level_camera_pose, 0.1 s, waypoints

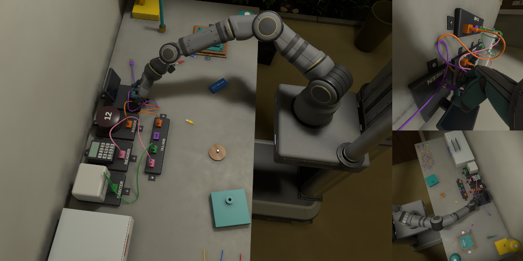R -194 992 632, -76 62 19, -10 19 -98, 0, tips 13 33 89, 16 44 91, 6 38 52. Base. Camera 1047, 4 90 44, 100 -4 0
R451748408424562519490519402000t500500500i500500500m500500500 B500500500

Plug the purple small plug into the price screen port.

Rt502507497i501493496
